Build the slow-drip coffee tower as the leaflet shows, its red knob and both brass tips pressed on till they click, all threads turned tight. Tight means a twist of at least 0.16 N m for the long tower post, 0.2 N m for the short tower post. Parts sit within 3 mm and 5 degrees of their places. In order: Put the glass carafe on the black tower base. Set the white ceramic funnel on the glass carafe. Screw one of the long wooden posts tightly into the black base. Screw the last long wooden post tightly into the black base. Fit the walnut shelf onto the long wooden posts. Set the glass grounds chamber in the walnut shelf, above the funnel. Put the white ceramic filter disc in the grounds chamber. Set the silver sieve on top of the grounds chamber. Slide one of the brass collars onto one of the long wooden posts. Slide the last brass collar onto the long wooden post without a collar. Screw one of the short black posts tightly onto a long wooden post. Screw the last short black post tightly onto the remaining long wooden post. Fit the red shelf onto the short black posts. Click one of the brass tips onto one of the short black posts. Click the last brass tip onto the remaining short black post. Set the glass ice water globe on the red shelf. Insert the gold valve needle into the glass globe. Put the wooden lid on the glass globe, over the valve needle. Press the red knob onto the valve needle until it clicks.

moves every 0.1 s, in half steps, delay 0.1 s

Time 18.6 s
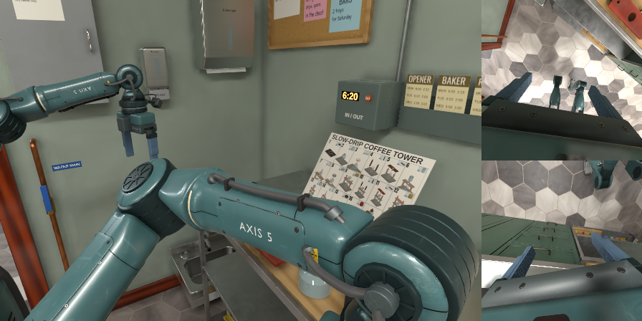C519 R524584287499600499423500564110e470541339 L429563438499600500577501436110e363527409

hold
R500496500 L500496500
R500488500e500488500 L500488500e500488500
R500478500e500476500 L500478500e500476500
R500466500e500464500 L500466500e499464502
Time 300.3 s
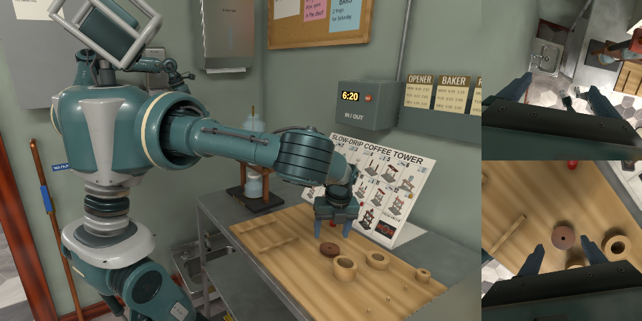C519 R562623430500598521600500498071e524537362 L441556572529596508550492414110e354498544

hold
R500500500
R500500500
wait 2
R502516501
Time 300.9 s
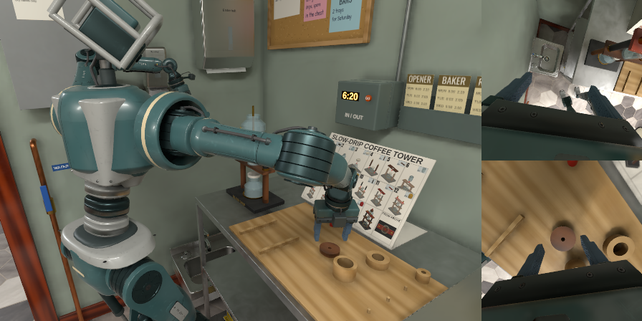C519 R562624430500598521600500498071e524537363 L440556572529596508550492414110e354498544

R503532503
R501538502
R500534500
R500528500
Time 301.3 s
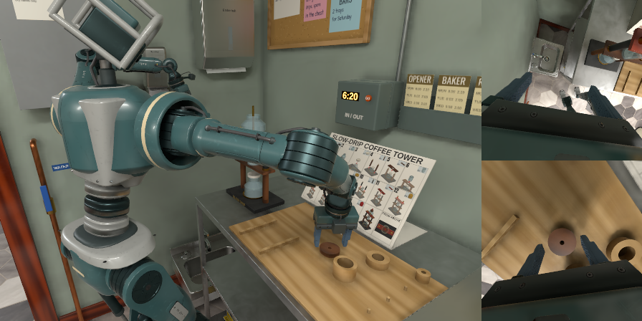C519 R562631430500598521600500498071e526538365 L441556572529596508550492414110e354498544

R500522500
R500516500
R500510500
hold
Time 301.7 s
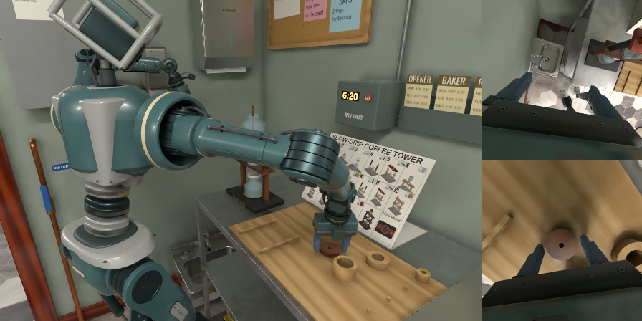C519 R562635430500598521600500498071e528539367 L441556572529596508550492414110e354498544

hold
R500498500501500498476
hold
hold
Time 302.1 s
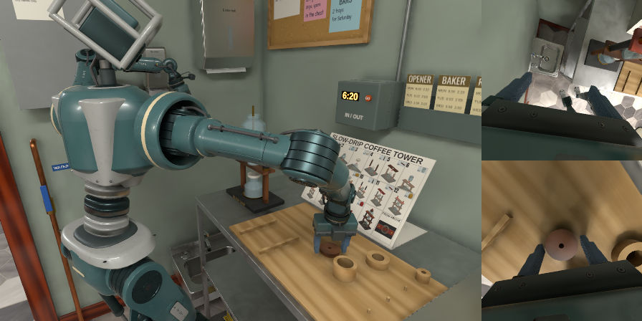C519 R562635430501598521600500498069e528539367 L441556572529596508550492414110e354498544

hold
hold
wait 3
R498478506
R493454513
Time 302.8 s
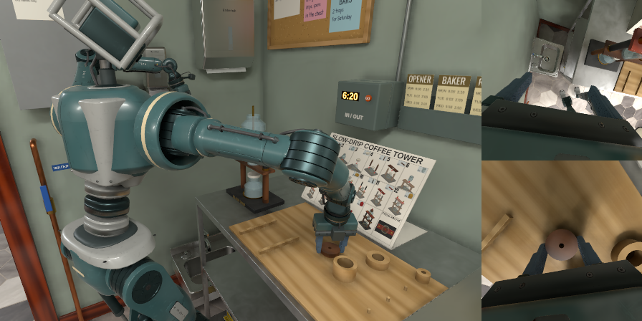C519 R562635430501598521600499498057e528539367 L440556572529596508550492414110e354498544

R481426532
R472410552
R465400569
R460398574501500502500
